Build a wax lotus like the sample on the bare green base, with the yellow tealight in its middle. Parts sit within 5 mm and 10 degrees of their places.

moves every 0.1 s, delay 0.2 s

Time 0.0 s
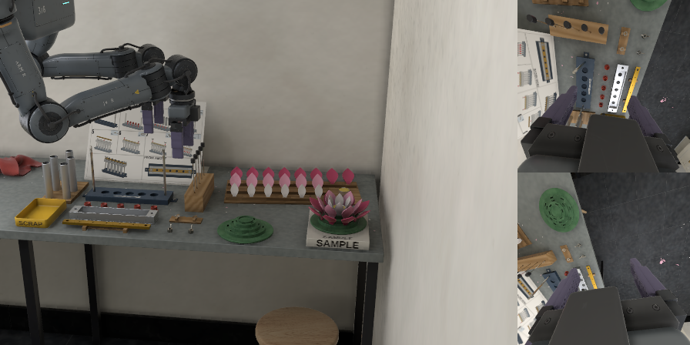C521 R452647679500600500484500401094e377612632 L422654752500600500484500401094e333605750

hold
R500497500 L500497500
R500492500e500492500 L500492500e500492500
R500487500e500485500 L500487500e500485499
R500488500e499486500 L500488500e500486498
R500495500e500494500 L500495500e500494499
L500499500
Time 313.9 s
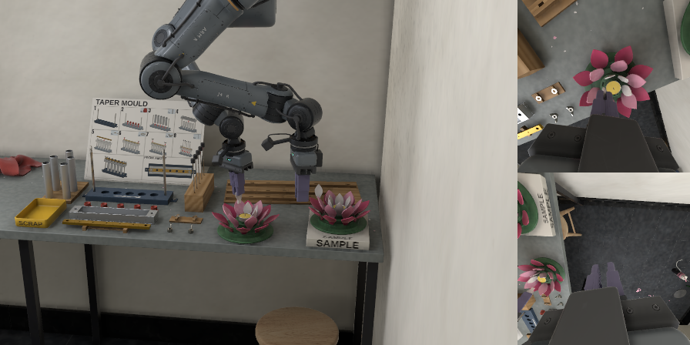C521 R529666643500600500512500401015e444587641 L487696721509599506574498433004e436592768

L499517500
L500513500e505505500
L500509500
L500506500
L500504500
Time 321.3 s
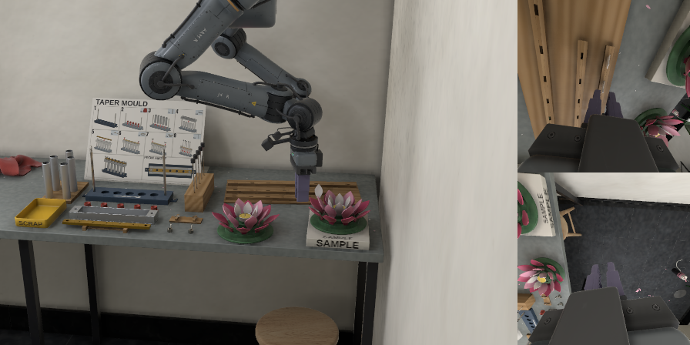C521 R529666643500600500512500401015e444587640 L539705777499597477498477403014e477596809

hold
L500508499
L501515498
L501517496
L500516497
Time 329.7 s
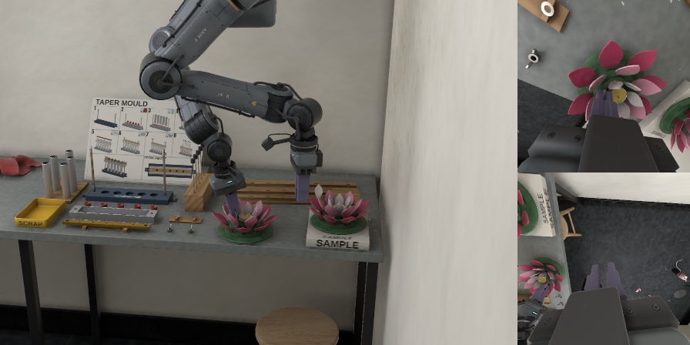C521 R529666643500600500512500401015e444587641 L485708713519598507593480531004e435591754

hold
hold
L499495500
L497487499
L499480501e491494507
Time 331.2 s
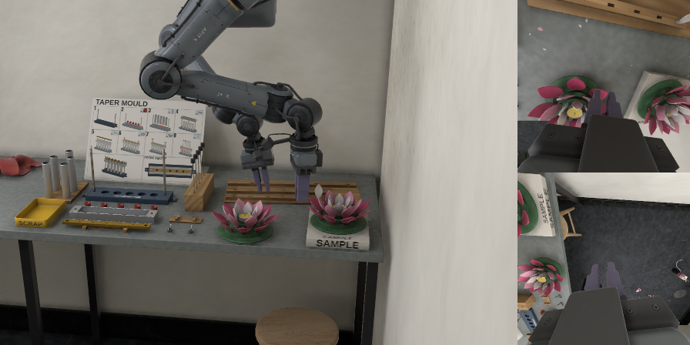C521 R529666643500600500512500401015e444587640 L511698740520598496596480479014e441592786

L536500533499543500500e537503538
L536501533499543500500e543504533
L537501533499541500500
L537501533499538500500
L537501532498534500500
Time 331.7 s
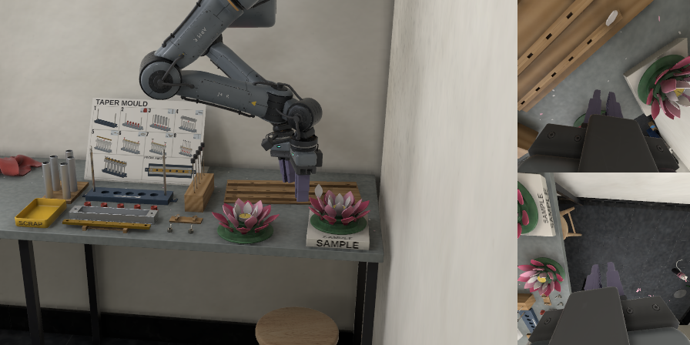C521 R529666643500600500512500401015e444587641 L531698759512598482551479417014e462594806

L535501530499529501500
L532502528500523501500
L527506522499517501500
L520511518499512500500
L513513511500507500500
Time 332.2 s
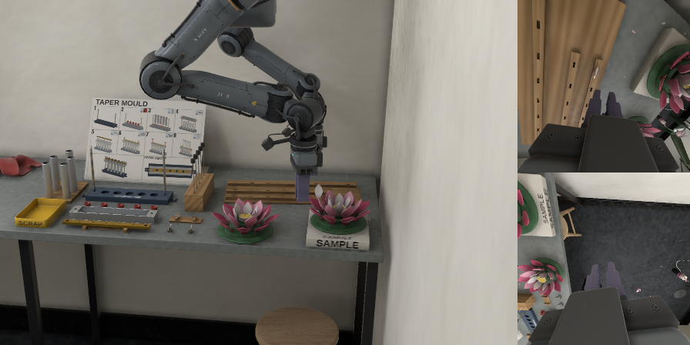C521 R529666643500600500512500401015e444587641 L550699775501597478505478403014e486595812

L505514505
L501511501
hold
hold
hold
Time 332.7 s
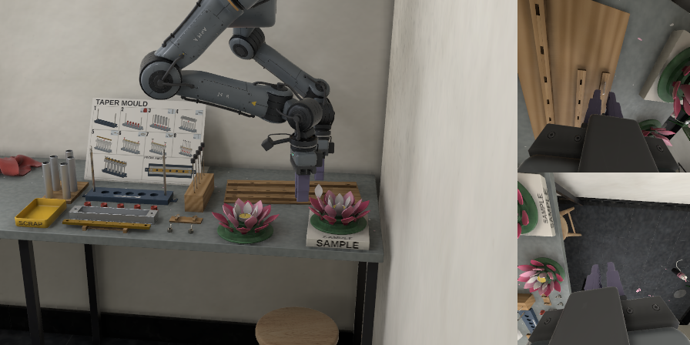C521 R529666643500600500512500401015e444587641 L553705778499597477498477403014e492597810

hold
L501508498
L501515497
L501517495
L500515496
L500512497
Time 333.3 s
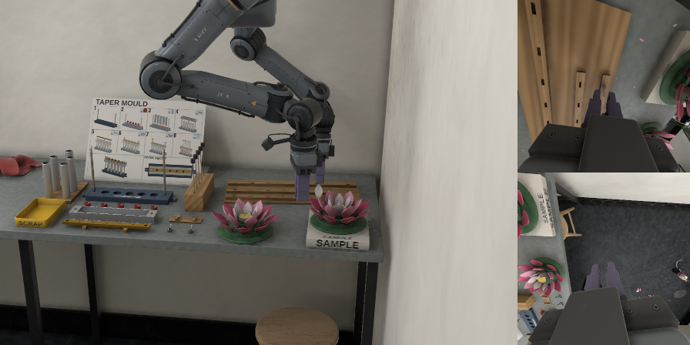C521 R529666643500600500512500401015e444587641 L553710776499597477499477403014e494598807

L501508498
L500504499
hold
hold
hold
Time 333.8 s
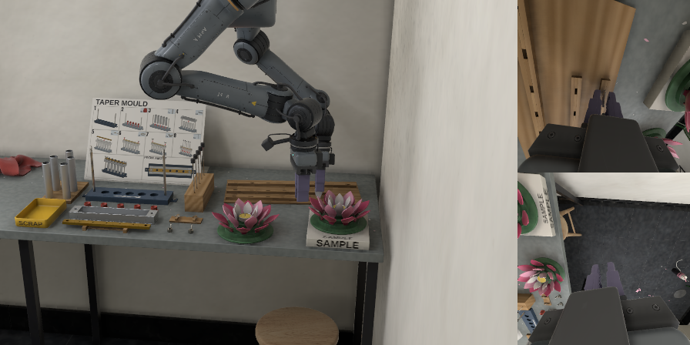C521 R529666643500600500512500401015e444587641 L553714775499597477499477403014e496599805

L500500500500500500486
hold
hold
hold
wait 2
L500499501
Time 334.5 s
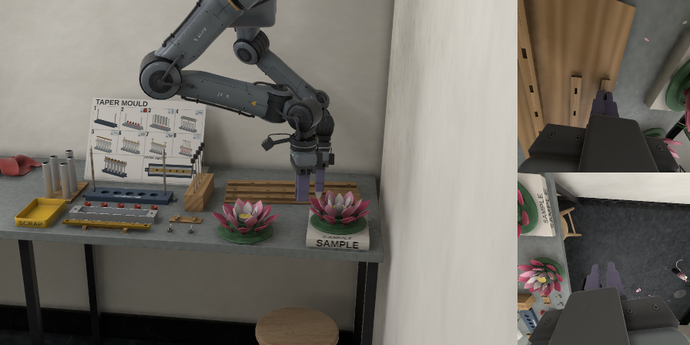C521 R529666643500600500512500401015e444587641 L553714775499597477499477403004e496599805

L500492501
L500482500
L500471500500499500500
L499463498500496500500
L493459492501484500500
L486461483502470500500
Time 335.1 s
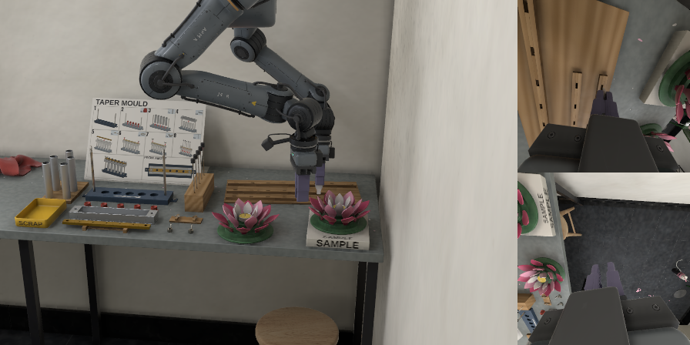C521 R529666643500600500512500401015e444587641 L553704775500598478500478402004e490596810

L477475472502460500500
L470489464502455500500e448501484
L466497461502454500500
L466499462502454501500
L466500462502454502500e466499475
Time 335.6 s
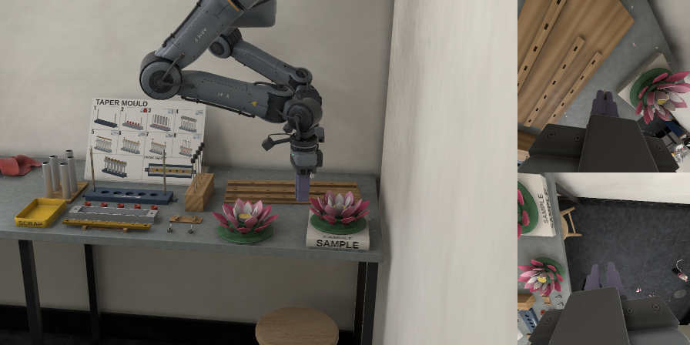C521 R529666643500600500512500401015e444587640 L542690762513598486560481422004e465596805

L465500463503455502500e483500484
L464500463503456503500e497505487
L462501463502456504500e505511483
L462501462502455504500
L461501461502455504500
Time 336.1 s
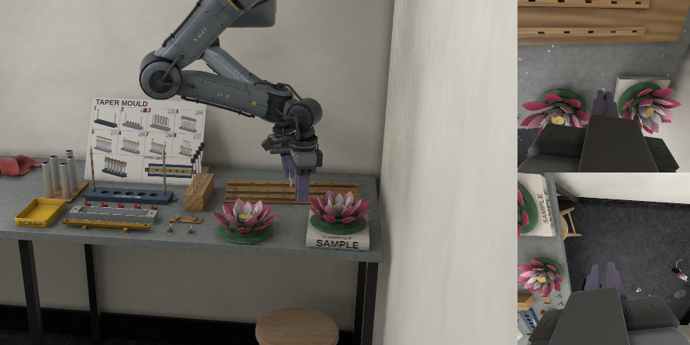C521 R529666643500600500512500401015e444587640 L521690740512599503599488502004e456598794

L461500461502456505500e504514458
L462501461501456505500e498509454
L466501464501456504500
L469500467500457504500
L474500472499461503500e476489458
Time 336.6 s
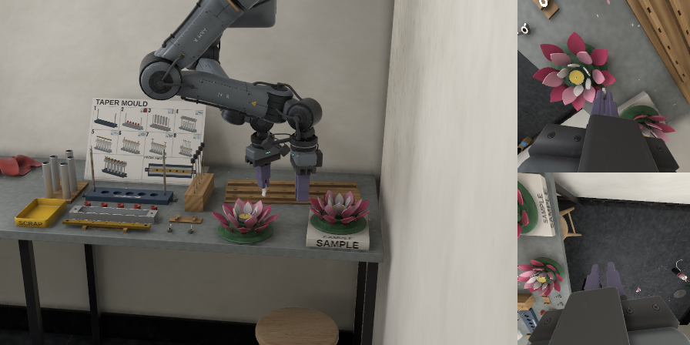C521 R529666643500600500512500401015e444587640 L502690721499600509570494571004e454603771

L479501477499467502500e476485463
L489506487499480501500e481487471
L496510495500492500500e490492482
L500508500
hold
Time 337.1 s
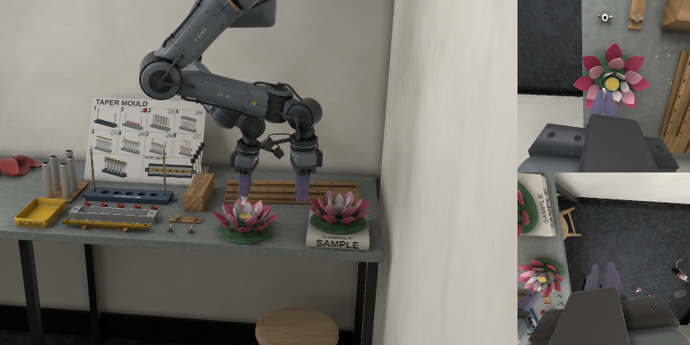C521 R529666643500600500512500401015e444587640 L491692709490599505520497598004e443597753

L500500500
hold
L500501500
L500506500e498497492
L500513499e497495484
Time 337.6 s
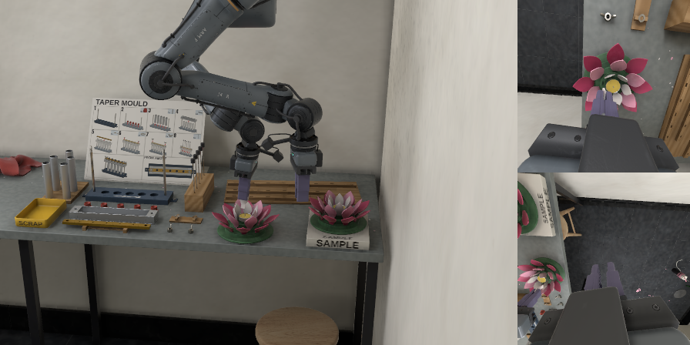C521 R529666643500600500512500401015e444587640 L491693709491599505520497598004e443596753

L500518499e498495481
L500519500e500496481
L500517500e502498487
L499513499
L500509500500500500500
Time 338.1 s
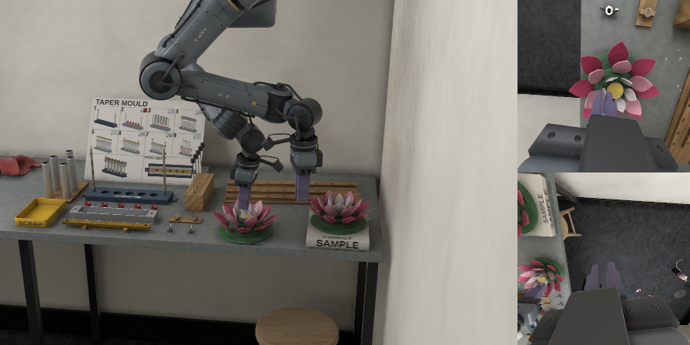C521 R529666643500600500512500401015e444587640 L491702708490599505520497598004e443594744

L500506500
L501504501
L501503501
hold
L500501501
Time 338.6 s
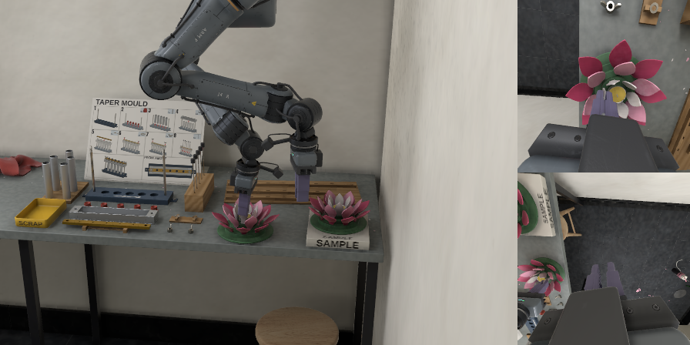C521 R529666643500600500512500401015e444587641 L491706708490599505520497598004e444595743

hold
L501501502
L501502502500500499500
L501502501500500498500
hold
L501500499
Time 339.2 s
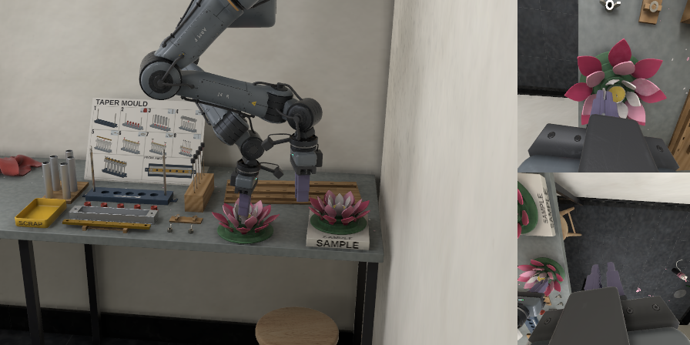C521 R529666643500600500512500401015e444587641 L491706709492600505520497598004e443595743

hold
hold
hold
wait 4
L500501498503500497500
L499502497507500494500e506504500
